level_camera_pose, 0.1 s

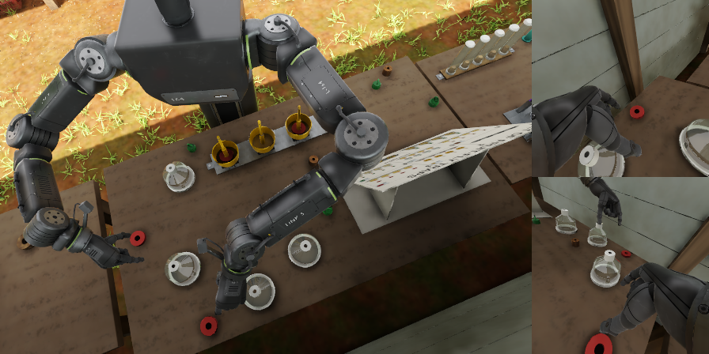R -420 752 113, 33 91 25, 60 0 -80, 47, tips 13 -1 104, 13 79 106, 5 37 62, -9 33 56, -19 33 49. L -170 716 -1, -40 92 1, 1 0 100, 47, tips 13 1 105, 12 -79 105, 5 -36 62, -8 -34 55, -18 -33 50. Base. Camera 841, -8 92 38, 100 8 0
R395688278533591525560500420047t500500500i500500500m500500500r500500500l500500500 L458679250460592501501500600047t500500500i500500500m500500500r500500500l500500500 B500500500

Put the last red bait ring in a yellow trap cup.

R390691283533591526562500421047i500499500r500501499 L451686239458591499496500600047t500499500
